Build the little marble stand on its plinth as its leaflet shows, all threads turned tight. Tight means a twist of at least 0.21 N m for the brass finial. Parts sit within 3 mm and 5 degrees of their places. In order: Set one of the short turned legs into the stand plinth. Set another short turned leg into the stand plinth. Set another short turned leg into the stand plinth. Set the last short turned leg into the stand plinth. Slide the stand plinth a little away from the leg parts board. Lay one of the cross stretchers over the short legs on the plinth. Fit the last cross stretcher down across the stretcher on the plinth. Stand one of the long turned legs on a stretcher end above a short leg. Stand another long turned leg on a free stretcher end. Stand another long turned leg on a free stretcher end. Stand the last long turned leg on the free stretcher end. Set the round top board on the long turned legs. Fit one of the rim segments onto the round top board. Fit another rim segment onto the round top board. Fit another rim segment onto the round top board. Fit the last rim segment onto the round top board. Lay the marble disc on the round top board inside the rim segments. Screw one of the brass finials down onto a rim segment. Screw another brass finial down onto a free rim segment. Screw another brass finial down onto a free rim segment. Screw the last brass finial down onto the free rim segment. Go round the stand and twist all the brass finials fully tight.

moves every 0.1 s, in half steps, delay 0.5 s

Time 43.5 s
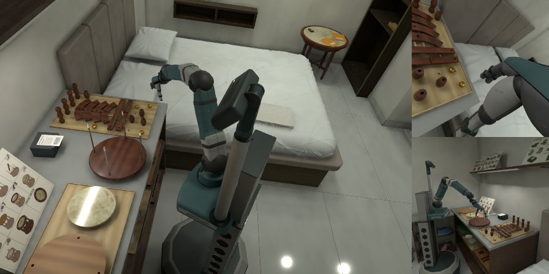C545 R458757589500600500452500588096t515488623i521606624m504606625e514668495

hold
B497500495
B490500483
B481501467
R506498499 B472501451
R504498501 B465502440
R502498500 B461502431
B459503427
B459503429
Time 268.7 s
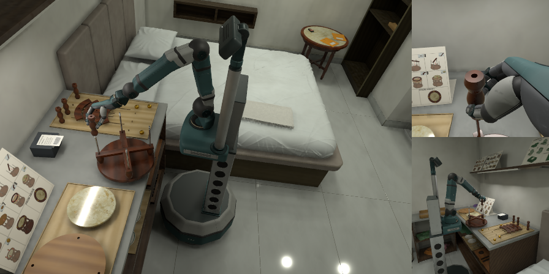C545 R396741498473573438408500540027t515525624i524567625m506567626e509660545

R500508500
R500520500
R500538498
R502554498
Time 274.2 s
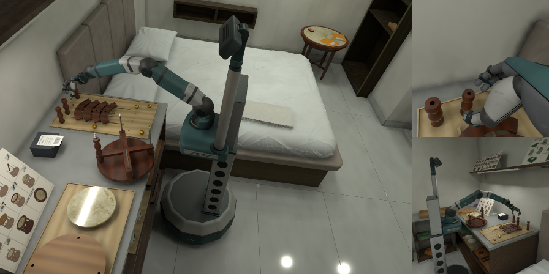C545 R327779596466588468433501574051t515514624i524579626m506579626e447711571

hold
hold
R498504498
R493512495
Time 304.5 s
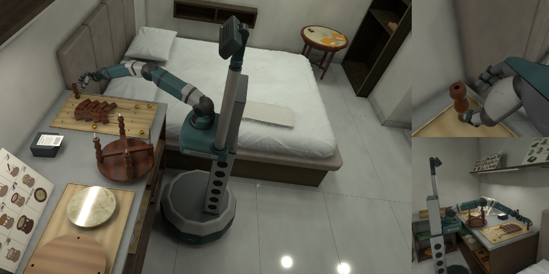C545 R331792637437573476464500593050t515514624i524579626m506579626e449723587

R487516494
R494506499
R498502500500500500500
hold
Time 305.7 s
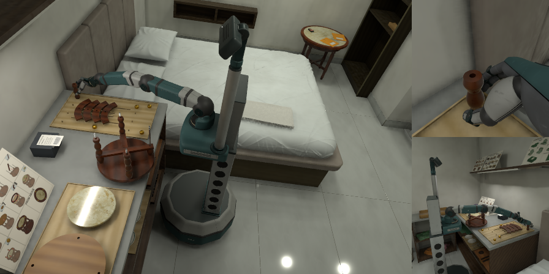C545 R323801634437573474462500592043t515517625i524576626m506576626e446740586

Rt500502500i500498500m500494500
Rt500500499m500494500
Rt500504499i499496499m500499499
Rt500509498i499493498m500498498
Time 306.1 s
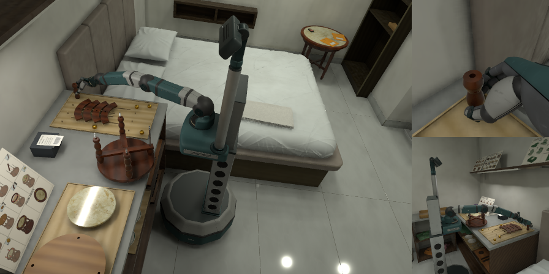C545 R323801634437573474462500592032t515522625i524568626m506570626e446740586

Rt501511498
Rm500497499
hold
hold
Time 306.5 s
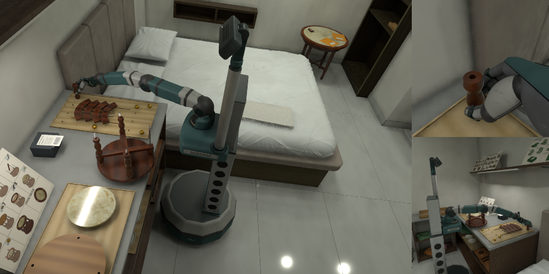C545 R323801634437573474462500592029t515522624i524566626m506566626e446740586

R500492500
R500480500t501510498
R500460500i499494499
R500444500m500496499
R500422500t501511498
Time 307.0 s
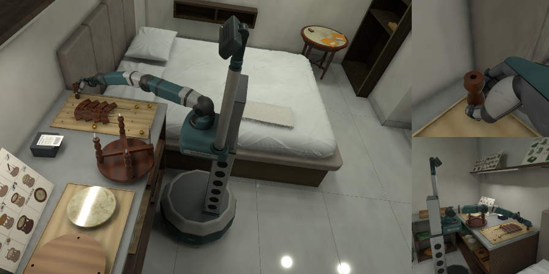C545 R323801634437573474462500592027t515523624i524565626m507566625e446740586

R500408500
R500396500
R500396500
R500398500
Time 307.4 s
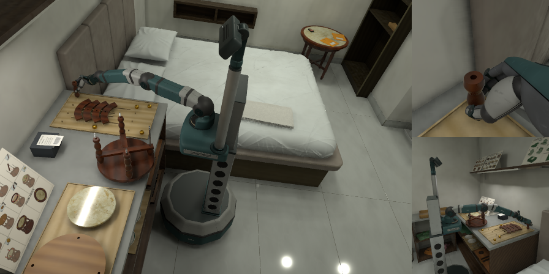C545 R323792634437573474462500592027t515524624i524565626m507566625e447734586

R500402498t501511498i499493498
R500414498
R500430498t501512498m499495498
R500454500
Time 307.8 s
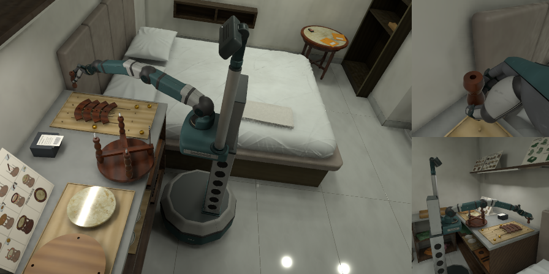C545 R323773634437573474462500592027t515524624i524565626m507566625e448723585

R500472500
R500486500
hold
hold
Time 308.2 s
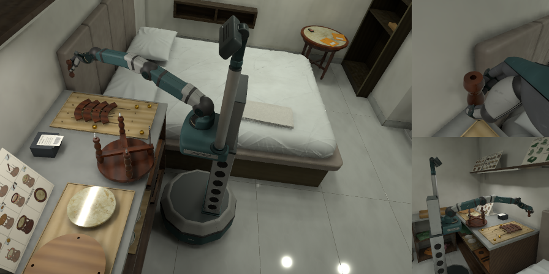C545 R323754634437573474462500592026t515524624i524565626m506566625e450719585

hold
B497500497
B488500490
B475500479
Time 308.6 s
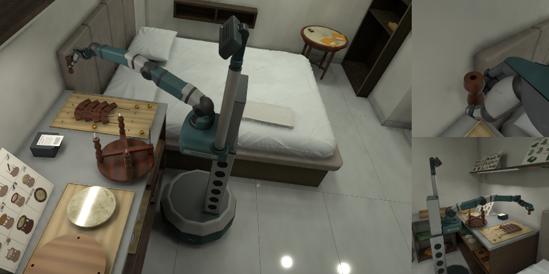C545 R323752634437573474462500592026t515524625i524565626m506566625e450719585

B461501469
R506494501 B450502460
B442502454
R502498502 B437503450
B435503447
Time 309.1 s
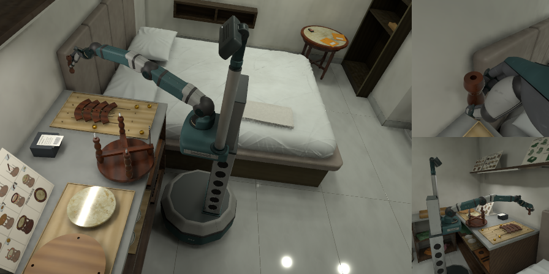C545 R330752640436573476464500593026t515524625i524565626m506566625e456719586

B436503447
B441502453
B448502458
B458501466
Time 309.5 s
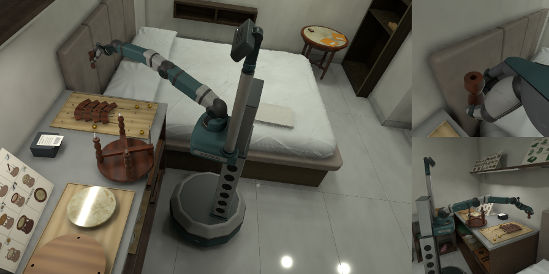C545 R361752658434573483475500597026t515524625i524565626m506566625e484718592

B470501475
R496502499 B485500487
R496502499 B496500498
B501500508
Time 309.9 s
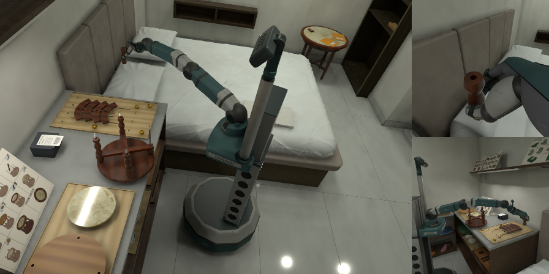C545 R404752677432573493489500599026t515524625i524565626m506566625e515719593

B501500515
B501500523
R500500498 B502500531
B502500539
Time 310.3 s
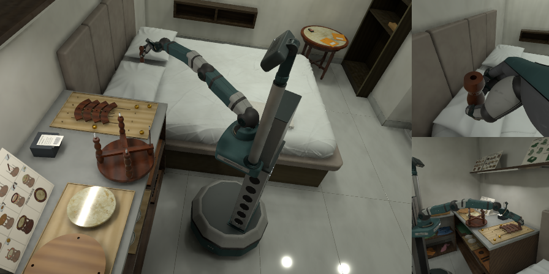C545 R423751683432573497495500600026t515524625i524565626m506566625e525718593

R498500498 B502500547
R500498498 B502500554
B503500559
B503500565
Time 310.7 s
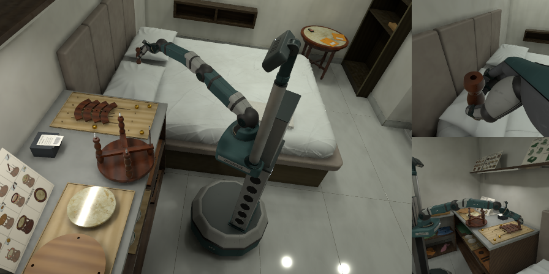C545 R415752674432573493490500600026t515524625i524565626m506566625e520718588

R500500500 B503500570
R500498498 B503500575
B504500579
B504501583
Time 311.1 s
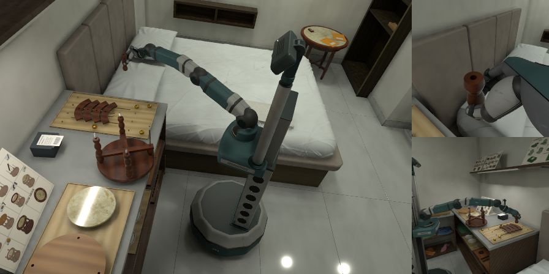C545 R395752647434573484476500597026t515524625i524565626m506566625e511718577

R500500498 B504501585
B503501586
B504501586
R500500502500500500500 B504501587
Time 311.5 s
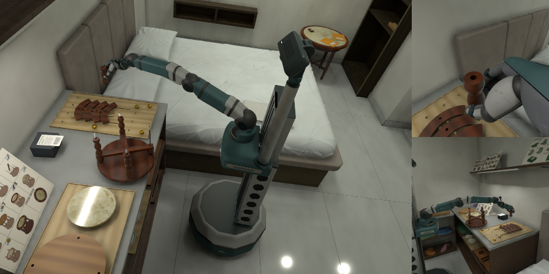C545 R373752603438573470457500590026t515524625i524565626m506566625e501719558

R500500500 B504501587
B503501585
B503501583
B503501580
